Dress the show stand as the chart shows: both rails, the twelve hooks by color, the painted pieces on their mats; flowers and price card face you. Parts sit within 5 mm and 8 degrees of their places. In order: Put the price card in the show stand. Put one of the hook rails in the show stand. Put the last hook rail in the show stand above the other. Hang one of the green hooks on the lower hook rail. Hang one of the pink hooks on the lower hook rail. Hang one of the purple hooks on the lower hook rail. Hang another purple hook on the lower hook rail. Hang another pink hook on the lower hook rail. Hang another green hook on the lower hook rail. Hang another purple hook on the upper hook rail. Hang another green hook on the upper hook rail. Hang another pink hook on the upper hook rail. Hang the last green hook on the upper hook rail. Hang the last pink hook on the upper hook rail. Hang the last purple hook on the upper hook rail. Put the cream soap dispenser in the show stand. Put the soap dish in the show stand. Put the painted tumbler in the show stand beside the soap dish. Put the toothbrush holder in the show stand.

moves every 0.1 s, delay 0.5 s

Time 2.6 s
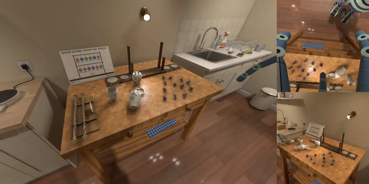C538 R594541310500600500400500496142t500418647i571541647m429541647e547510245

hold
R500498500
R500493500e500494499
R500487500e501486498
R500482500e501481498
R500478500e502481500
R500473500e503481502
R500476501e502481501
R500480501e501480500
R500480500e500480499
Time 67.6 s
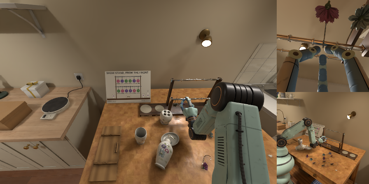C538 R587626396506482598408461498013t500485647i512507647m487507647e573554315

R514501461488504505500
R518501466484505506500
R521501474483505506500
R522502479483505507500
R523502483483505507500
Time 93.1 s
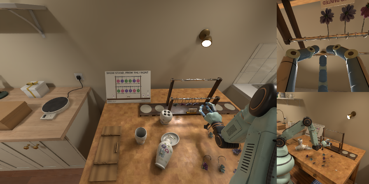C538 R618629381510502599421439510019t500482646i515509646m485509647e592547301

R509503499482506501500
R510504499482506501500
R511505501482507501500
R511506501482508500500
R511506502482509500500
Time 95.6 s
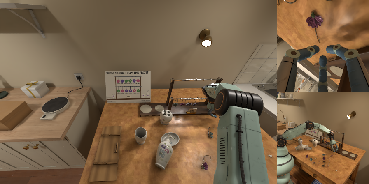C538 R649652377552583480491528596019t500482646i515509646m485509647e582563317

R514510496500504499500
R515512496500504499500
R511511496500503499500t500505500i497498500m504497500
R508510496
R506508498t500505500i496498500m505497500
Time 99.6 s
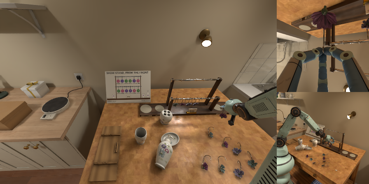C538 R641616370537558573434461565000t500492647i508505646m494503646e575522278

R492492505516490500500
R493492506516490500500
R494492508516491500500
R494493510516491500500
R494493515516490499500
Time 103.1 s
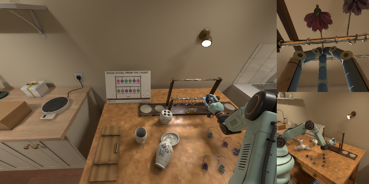C538 R629623400498489599418443492000t500492647i508504646m494503647e598557305

Rt500495500i504502500m495503500
Rt500494500i505503500m495503500
Rt500496500i502502500
hold
hold
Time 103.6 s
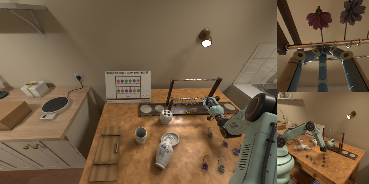C538 R629627397498489599418443492002t500491647i509505647m493504647e600559305

R500500486499501501500t500496500i503501500m496502500
R501500471498502501500
R502500466494505500500m497502500
R502501470489509500500
R501502477487510498500
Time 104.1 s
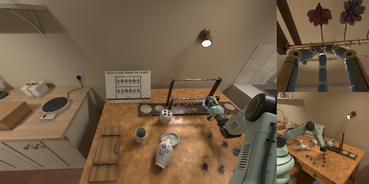C538 R629627397498489599418443492013t500486647i513508646m488507647e600559305

R501502484487510495500
R502502488486510494500
R501502488485510494500
R501502489485509495500
R501502490485508495500
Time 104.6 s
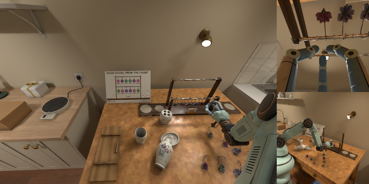C538 R630628383508501600418443507020t500482647i516509646m484509647e598550299

R502502491485508494500
R502502491484508495500
R503503490484507497500
R503503489484507498500
R504504489483507499500
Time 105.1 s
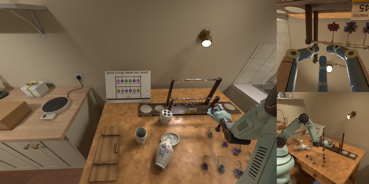C538 R631630376527525593417457535020t500482647i516509646m484509647e589537293

R504504489483506500500
R505505489483506502500
R505505489483506505500
R505506489484505507500
R505506489485504509500
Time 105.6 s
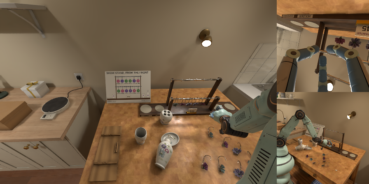C538 R633632370541548577421477556020t500482647i516509646m484509647e579528288

R505507490487504512500
R505508491489503514500
R506508490490501515500
R505508492493500516500
R504508493495500517500
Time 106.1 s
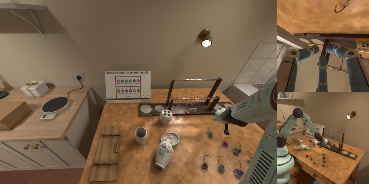C538 R636636363542572555428490569020t500482647i516509646m484509647e575525284

R503508494496500518500
R503508494498499518500
R503509495500498518500
R502509496502498518500
R502510497503497518500
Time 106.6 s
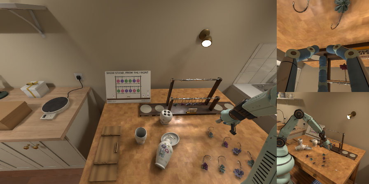C538 R637640358521590539433484573020t500482647i516509646m484509647e580527285

R501513498504497518500
R499516499504497516500
R496521502503497513500
R494522506502497509500
R495514505
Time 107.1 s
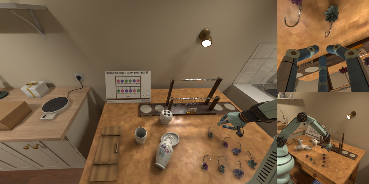C538 R637645355489592538440463571020t500482647i516509646m484509647e591533286

R498505501
R500500499500500500500
hold
hold
R499509508
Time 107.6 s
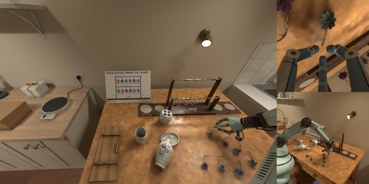C538 R635654356465584541447446565020t500482647i516509646m484509647e603546290

R497517514t500505500i496498500m504497500
R495518513
R496513508t500505500i496498500m505497500
R497507503t500505500i496498500m505498500
Rt500505500i496498500m505498500
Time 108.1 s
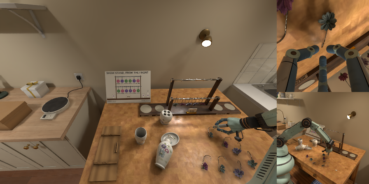C538 R635655357465584542447446565020t500482647i516509646m484509647e604547291

Rt500505500i496498500m505497500
Rt500505500i496498500m505497500
Rt500505500i495497500m505497500
Rt500502498i497498498m503498498
Rt500503497i495497496m504498496
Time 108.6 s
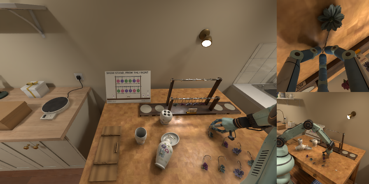C538 R633662362465584541447446565008t500489647i511506647m490506647e605552295

hold
Ri496497497
Rt500503499m503499499
R500497500
R500485500500500499500
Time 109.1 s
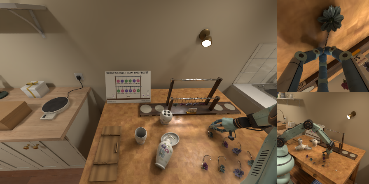C538 R633662362465584542447446565000t500492647i508505647m494503647e605552295

R501472500501500497500
R500463501501501492500
R500459502500502487500
R500465502498502483500
R500472502498503482500
